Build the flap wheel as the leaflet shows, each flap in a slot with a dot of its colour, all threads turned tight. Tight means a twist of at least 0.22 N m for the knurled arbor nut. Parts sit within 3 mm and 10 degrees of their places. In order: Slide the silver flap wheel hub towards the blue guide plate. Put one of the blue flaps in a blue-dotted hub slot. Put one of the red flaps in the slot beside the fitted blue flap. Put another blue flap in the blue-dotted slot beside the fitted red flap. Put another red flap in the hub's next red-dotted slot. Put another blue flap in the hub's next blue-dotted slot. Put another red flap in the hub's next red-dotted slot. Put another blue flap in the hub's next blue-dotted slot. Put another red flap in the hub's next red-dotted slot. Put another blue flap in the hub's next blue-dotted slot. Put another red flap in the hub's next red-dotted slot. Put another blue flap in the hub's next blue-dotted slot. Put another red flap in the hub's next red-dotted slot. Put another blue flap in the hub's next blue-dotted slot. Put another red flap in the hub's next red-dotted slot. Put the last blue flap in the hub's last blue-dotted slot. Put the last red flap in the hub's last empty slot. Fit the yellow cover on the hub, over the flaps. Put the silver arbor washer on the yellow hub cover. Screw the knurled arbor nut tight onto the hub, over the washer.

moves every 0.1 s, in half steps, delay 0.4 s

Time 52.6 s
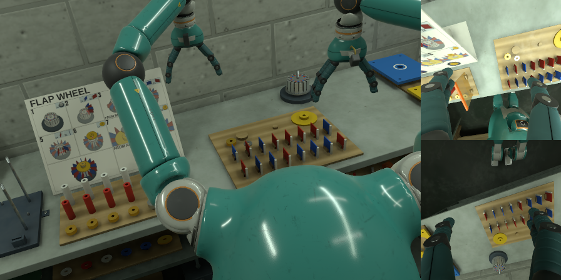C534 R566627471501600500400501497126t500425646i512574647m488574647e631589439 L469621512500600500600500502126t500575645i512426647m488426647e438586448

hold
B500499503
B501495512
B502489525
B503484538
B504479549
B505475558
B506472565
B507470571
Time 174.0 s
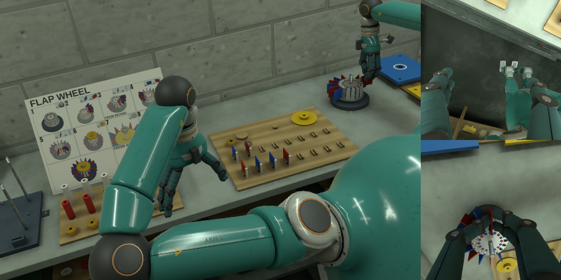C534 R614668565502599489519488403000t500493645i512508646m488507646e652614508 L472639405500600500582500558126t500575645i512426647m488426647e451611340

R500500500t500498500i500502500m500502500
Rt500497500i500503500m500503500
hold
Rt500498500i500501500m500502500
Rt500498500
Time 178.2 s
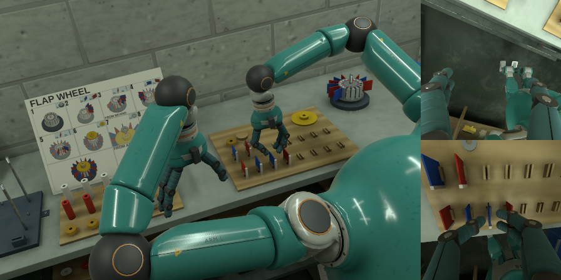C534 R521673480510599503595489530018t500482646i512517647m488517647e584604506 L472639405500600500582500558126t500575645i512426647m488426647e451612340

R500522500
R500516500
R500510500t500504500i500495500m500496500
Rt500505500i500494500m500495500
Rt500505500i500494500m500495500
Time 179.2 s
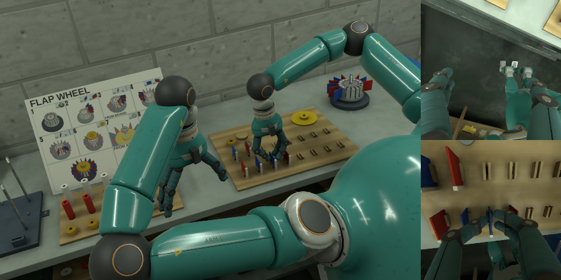C534 R521679481510599503595489530008t500487646i512511647m488512647e583607507 L472639405500600500582500558126t500575645i512426647m488426647e451612340

R500480500t500506497i500494497m500496498
R502460502t500510495i500492496m500493497
R504442504500502500500t500511494i500491496m500492496
R517432513500512500500t500511495i500491496e528466496
R534430528500524500500e548464501
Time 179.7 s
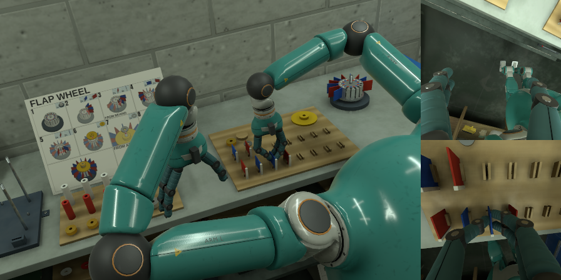C534 R521678481510599503595489529000t500491646i512507647m488508647e583606507 L472639405500600500582500558126t500575645i512426647m488426647e451612340

R561432552498540500500e578468510
R586438571498554500500e601476516
R599454584500562500500e613488517
R603474586500566498500e613500513
R605488588500568498500e610512508
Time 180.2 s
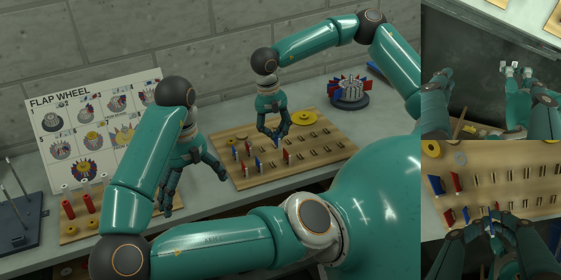C534 R527662485510599502598489517000t500492645i512506647m488508646e590599506 L472639405500600500582500558126t500575645i512426647m488426647e451612340

R605496588500566498500e606518502
R605500588500566498500e600520496
R605500586500568500500e593522491
R605502586500568500500e587524487
R605502586500566498500
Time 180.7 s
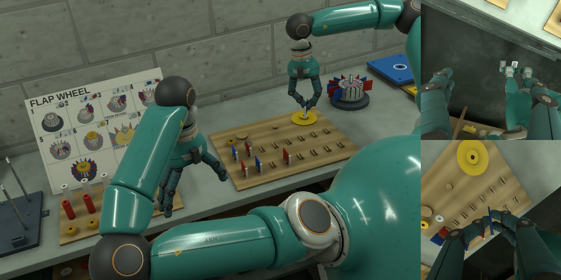C534 R553653508509599496590490458000t500492645i512506647m488508646e620597510 L472639405500600500582500558126t500575645i512426647m488426647e451612340

R605500586500566498500
R605502586500568498500
R605502586500566498500
R605502584500566498500
R596510578500560498500
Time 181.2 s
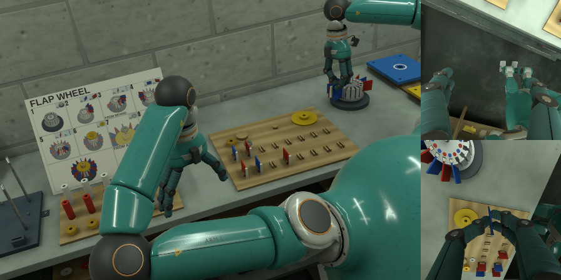C534 R581653531505599491548489413000t500492645i512506647m488508646e645604507 L472639405500600500582500558126t500575645i512426647m488426647e451612340

R582520567502552498500e514508495
R555530545502536498500
R531534526502520500500
R513530511502508500500
R502518504
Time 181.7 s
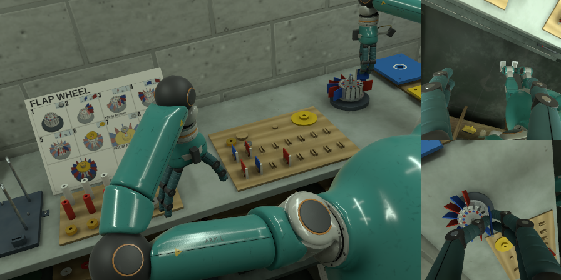C534 R608654554499599488490488401000t500492645i512506647m488508646e656610504 L472639405500600500582500558126t500575645i512426647m488426647e451612340

hold
hold
hold
hold
hold
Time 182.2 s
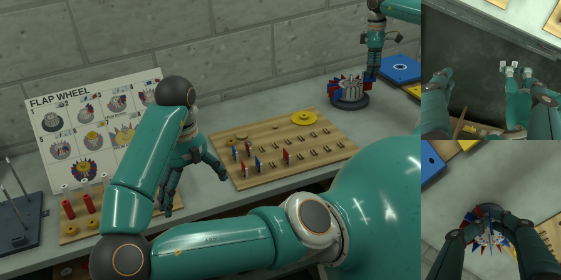C534 R614661559498599490476489403000t500492645i512506647m488508646e658612504 L472639405500600500582500558126t500575645i512426647m488426647e451612340

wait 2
R500502500500506500500
R500504500500510500500
R500506500
R500506502
R500506502
R500508500
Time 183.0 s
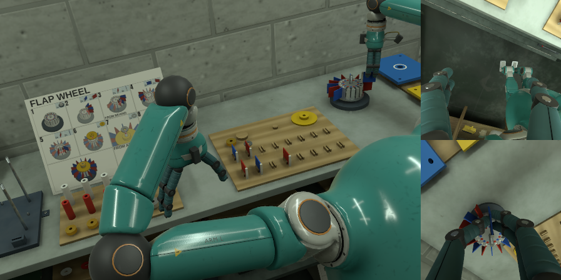C534 R614661559497599490474490404000t500492645i512506647m488508646e658612504 L472639405500600500582500558126t500575645i512426647m488426647e451612340

R500510498
R500510500
R500506500
hold
hold
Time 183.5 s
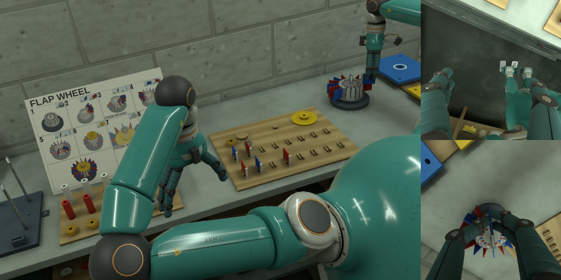C534 R614663559497599490473490404000t500492645i512506647m488508646e658612504 L472639405500600500582500558126t500575645i512426647m488426647e451612340

R500512500
R500524500
R500526500
R500522500
R500518500
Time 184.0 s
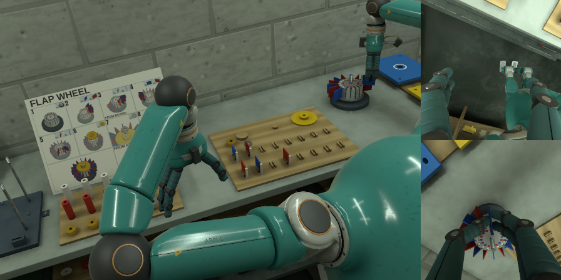C534 R614665559497599490473490404000t500492645i512507647m488507646e659613504 L472639405500600500582500558126t500575645i512426647m488426647e451612340

R500512500t500508496i500493497m500495498
Rt500503499i500498499m500498500
Rt500499500i500501500m500501500
Rt500498500i500502500m500502500
Rt500497500i500503500m500503500
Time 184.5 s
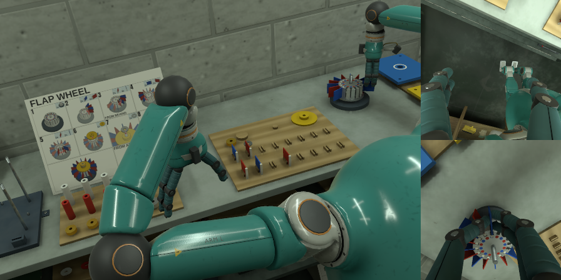C534 R614671559497599490472489404000t500492645i512507647m488507646e659614504 L472639405500600500582500558126t500575645i512426647m488426647e451612340

hold
Ri500503500m500501500
Rt500499500m500501500
Rt500499500
hold
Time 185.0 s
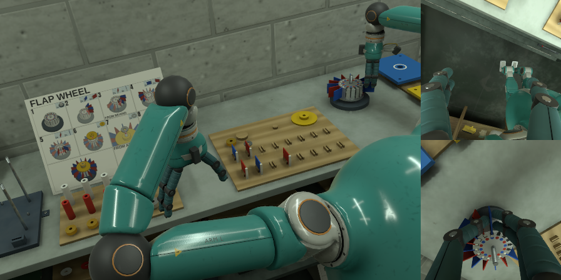C534 R614671559497599490472489404004t500489645i512509647m488510646e659614504 L472639405500600500582500558126t500575645i512426647m488426647e451612340

hold
R500494500
R498486498
R489470489500492498500
R473456476500480498500t500496500i500504500m500504500
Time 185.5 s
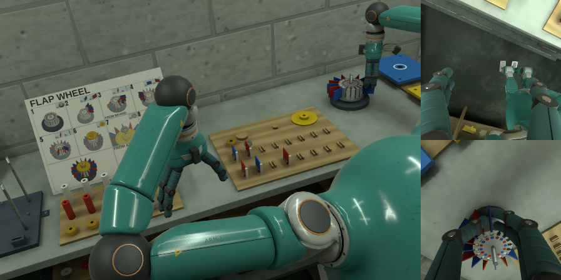C534 R614671559497599490472489404007t500487646i512512647m488511646e659614504 L472639405500600500582500558126t500575645i512426647m488426647e451612340

R446450455500462500500t500495500i500505500m500506500
R422454431500444500500m500505500e484478501
R405470416500432500500e476478507
R397484410498426500500t500499500e465478512
R397496410498424500500e455476515
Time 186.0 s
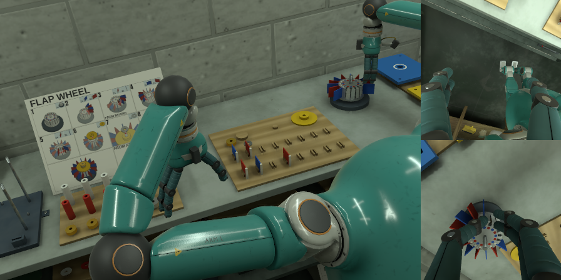C534 R610664555499599490483490402011t500485646i512513647m488513646e659613504 L472639405500600500582500558126t500575645i512426647m488426647e451612340

R395498410498422502500e445474517
R395500408498422502500e435476518
R395500406500424500500e425476518
R395500406500424502500e415476515
R397500408498424502500e407476511
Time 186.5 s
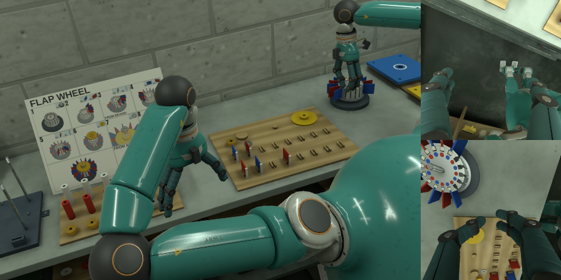C534 R585658532506599492547490412018t500482646i512517647m488517647e651607506 L472639405500600500582500558126t500575645i512426647m488426647e451611340

R397506408498424500500e395478506
R397514406500426500500e390484502
R399530408500428502500e388496498
R407546417500432502500e392508494
R430554436500446502500e412518495
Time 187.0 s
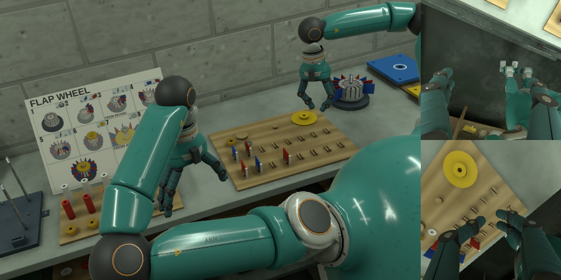C534 R557658507510599497593489466018t500482646i512517647m488517647e629600510 L472639405500600500582500558126t500575645i512426647m488426647e451612340

R452552457498464502500e438520496
R477538479498482502500
R492522494
R500508500
R500504502500500500500
